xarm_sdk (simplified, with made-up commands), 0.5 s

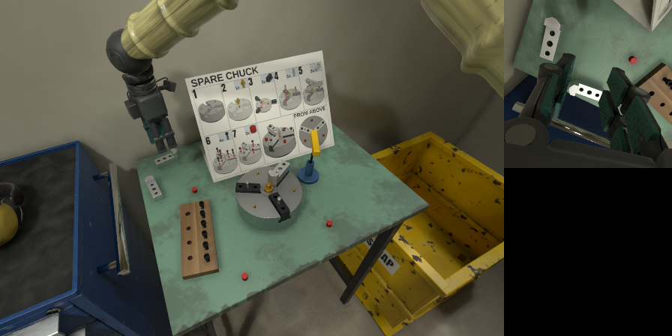R 895 -8 148, 0 0 -100, -99 -12 0, 41. Camera 297 52 582, 61 -34 -71, -52 -85 -4
arm.set_servo_cartesian([895.4, -7.8, 147.9, -179.9, -0.1, -83.1])
arm.set_gripper_position(310)

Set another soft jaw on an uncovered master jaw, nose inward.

arm.set_servo_cartesian([968.1, 4.3, 77.2, -179.5, 0.0, -87.3])
